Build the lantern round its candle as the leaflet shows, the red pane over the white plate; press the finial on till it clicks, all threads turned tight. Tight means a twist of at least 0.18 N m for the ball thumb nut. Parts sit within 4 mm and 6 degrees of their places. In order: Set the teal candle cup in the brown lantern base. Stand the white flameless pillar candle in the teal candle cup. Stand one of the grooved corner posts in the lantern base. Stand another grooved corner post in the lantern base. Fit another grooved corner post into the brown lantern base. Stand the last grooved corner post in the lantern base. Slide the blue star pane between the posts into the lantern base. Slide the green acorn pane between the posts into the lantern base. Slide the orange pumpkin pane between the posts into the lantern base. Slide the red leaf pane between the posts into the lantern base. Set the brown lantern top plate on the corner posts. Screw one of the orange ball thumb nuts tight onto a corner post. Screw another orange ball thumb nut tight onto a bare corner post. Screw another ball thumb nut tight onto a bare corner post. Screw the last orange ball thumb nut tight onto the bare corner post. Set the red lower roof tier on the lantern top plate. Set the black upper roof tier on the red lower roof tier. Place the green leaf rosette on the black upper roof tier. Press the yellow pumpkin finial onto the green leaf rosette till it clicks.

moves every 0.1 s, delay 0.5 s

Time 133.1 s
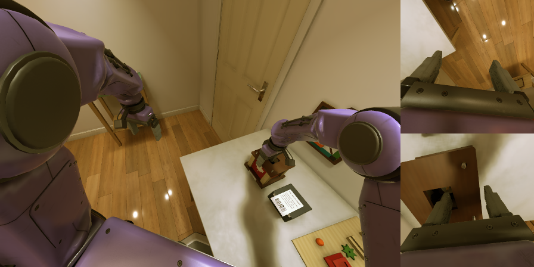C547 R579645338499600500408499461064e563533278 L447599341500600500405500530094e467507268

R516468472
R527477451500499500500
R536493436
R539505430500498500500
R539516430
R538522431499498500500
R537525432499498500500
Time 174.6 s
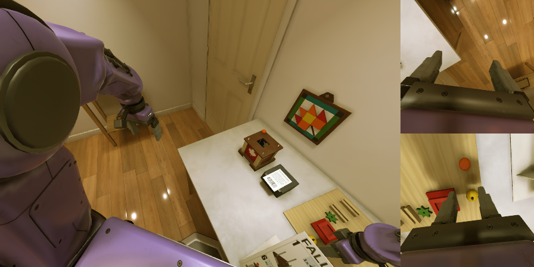C547 R617661255499600501406499466042e608524241 L447598341500600500405500530094e467507268

hold
R501514500500498500500
R501528500500496500500
R501534500500496500500
R500529501
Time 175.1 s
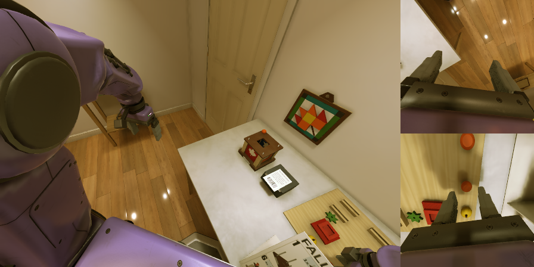C547 R619664246499600500414500448042e611525238 L447599341500600500405500530094e467507268

R500517501
hold
hold
hold
hold
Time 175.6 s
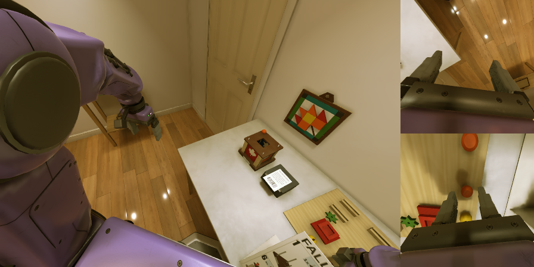C547 R620671246499600500416499446042e614532244 L447598341500600500405500530094e467507268

hold
R500500500500500500472
hold
hold
hold
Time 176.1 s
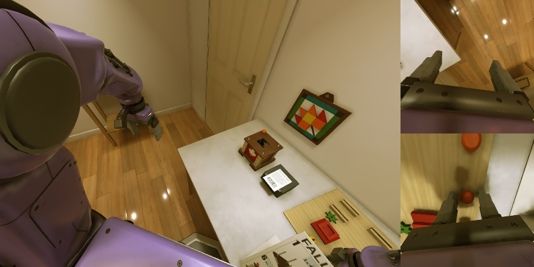C547 R620675246500600500416500445042e615536247 L447599341500600500405500530094e467507268

R500493500
R500481500
R496469510500493500500
R490462526500482499500
R482463544500471499500
